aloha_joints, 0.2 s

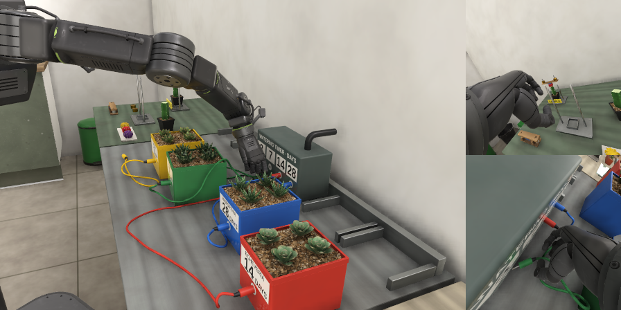R joints 80 60 -114 69 72 -63 148, 524 -517 851, 36 14 -92, -47 -82 -31, 9, tips 13 24 91, 17 55 92, 5 37 62, -8 34 55, -18 33 49. L joints 53 77 -66 123 9 -34 96, 553 261 1070, 53 -33 -78, -84 -12 -53, 14, tips 14 -20 91, 14 -58 91, 5 -37 63, -8 -34 56, -18 -32 50. Torso joints 777. Base. Camera -306 -1021 1300, 75 54 -38, 59 -81 1
[0.930, 1.351, -1.157, 2.152, 0.161, -0.601, 1.671, 0.18, 0.014, -0.020, 0.091, 0.014, -0.058, 0.091, 0.005, -0.037, 0.063, -0.008, -0.034, 0.056, -0.018, -0.032, 0.050, 1.390, 1.039, -1.981, 1.201, 1.255, -1.107, 2.575, 0.11, 0.013, 0.024, 0.091, 0.017, 0.055, 0.092, 0.005, 0.037, 0.062, -0.008, 0.034, 0.055, -0.018, 0.033, 0.049, 0.777, 0.000, 0.000, 0.000]

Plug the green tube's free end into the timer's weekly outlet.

[0.930, 1.351, -1.157, 2.152, 0.161, -0.600, 1.671, 0.18, 0.014, -0.020, 0.091, 0.015, -0.059, 0.092, 0.005, -0.037, 0.062, -0.009, -0.034, 0.056, -0.018, -0.032, 0.049, 1.394, 1.014, -2.011, 1.209, 1.180, -1.120, 2.527, 0.14, 0.013, 0.022, 0.091, 0.017, 0.057, 0.092, 0.005, 0.037, 0.062, -0.008, 0.034, 0.055, -0.018, 0.033, 0.049, 0.777, 0.000, 0.000, 0.000]
